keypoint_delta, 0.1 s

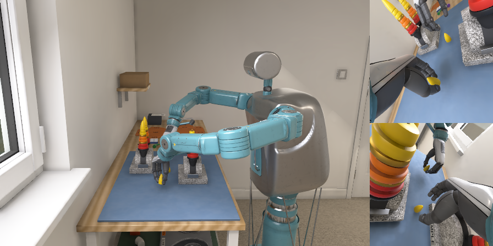R -70 473 1343, 1 100 0, -47 0 -88, 53, tips 15 10 124, 24 80 126, 7 77 125. L -96 518 1140, 1 100 -1, 60 -1 -80, 16, tips 15 -28 124, 24 -60 125, 7 -59 125. Base. Camera 573, 0 23 97, 100 -1 0

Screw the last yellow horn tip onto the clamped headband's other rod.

R493522493491500488505500512t500511500i500495500m500496500 L500500500491500511509499488t501485496i498509497m500505497
